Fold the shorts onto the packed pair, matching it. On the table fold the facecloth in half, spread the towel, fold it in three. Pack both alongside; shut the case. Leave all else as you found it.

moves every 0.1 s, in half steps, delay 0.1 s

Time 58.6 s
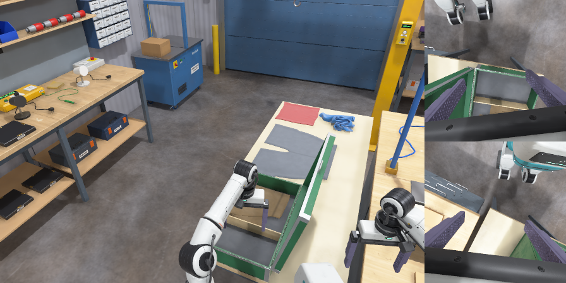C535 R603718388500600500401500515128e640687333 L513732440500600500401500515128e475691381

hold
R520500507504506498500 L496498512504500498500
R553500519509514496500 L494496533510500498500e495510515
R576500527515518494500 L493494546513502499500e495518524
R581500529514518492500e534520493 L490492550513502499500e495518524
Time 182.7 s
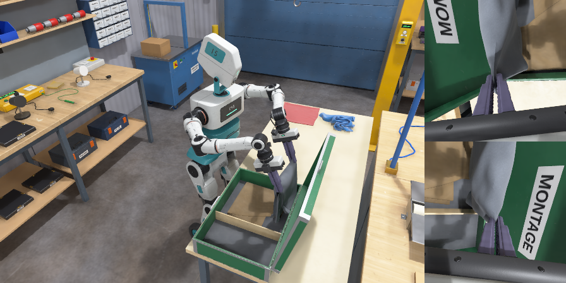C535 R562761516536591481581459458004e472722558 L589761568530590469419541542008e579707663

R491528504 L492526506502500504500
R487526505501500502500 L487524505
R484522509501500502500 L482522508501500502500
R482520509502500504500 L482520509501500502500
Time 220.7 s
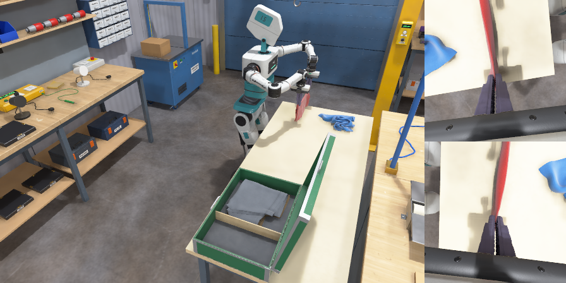C535 R650795781506599512587500450004e591734725 L681795835493599488413500550004e690726919

R498500496500502500500 L499500498502502499500 B500500441
L499500498 B500500435
R497500499 B500500435
B500500440
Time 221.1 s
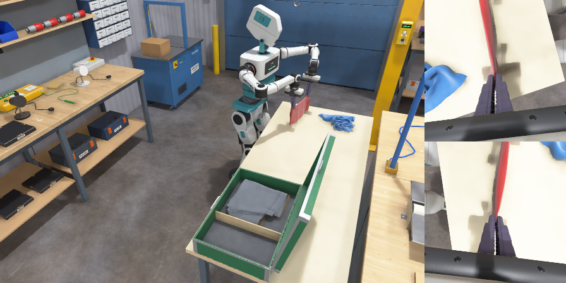C535 R636795768509599510576500435004e568734724 L676795815491599490424499565004e700726898

B500500450
R501500502 B500500465
R503500501 L503500501 B500500482
hold
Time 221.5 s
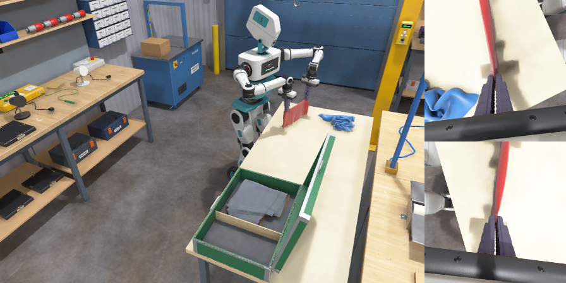C535 R624795761510599509566500425004e548734726 L670795802490599492434499575004e705725878

R503500501498500501500 L502500504498500501500
hold
hold
hold
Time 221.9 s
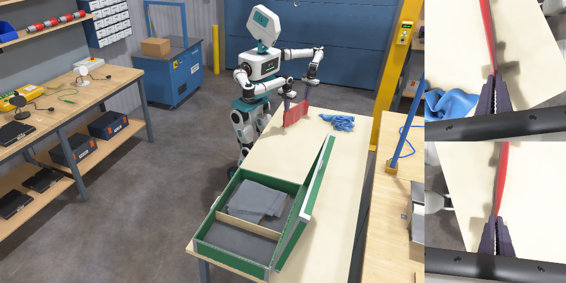C535 R624795761510599509566500425004e548734726 L670795802490599491434500575004e705726878

hold
hold
hold
R501500497 L499500498
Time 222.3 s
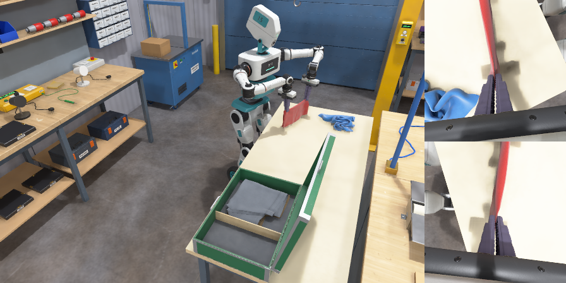C535 R624795761510599509566500425004e548734726 L670795802490599491434500575004e705726878

R505500481500498500500 L498500486500498500500
R509500464498494501500 L499500472500494500500
R511500454498492501500 L498500464499492498500
R513500453497492499500 L498500464499492498500
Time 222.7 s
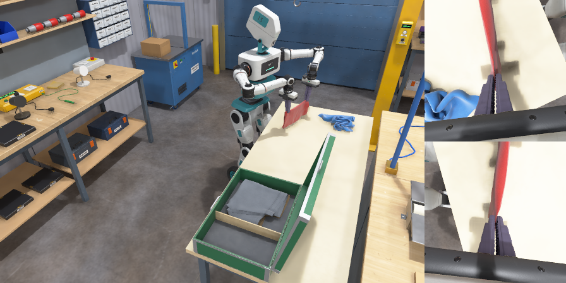C535 R625795756509599509569500427004e548734726 L670795798490599491431500573004e705726875

R511500454497492499500 L499500466497492499500
R511500454497492499500 L499500466497492499500
R511500454498492501500 L496500465497492499500
R511500454496492502500 L496498465499492498500
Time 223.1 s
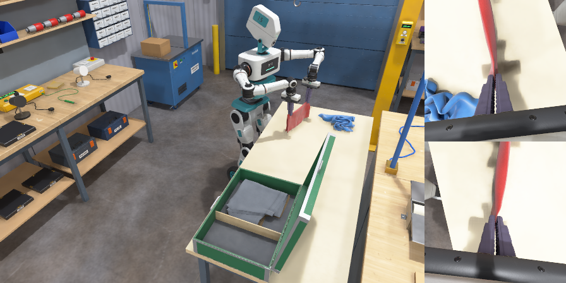C535 R628795746509599508573499432004e548734726 L669795791492599490427501568004e704725868

R514500455496492500500 L499498466500490500500
R512500456497492499500 L499500466498490501500
R511500454497492499500 L497500467497492499500
R511498454497492499500 L497500467499492498500
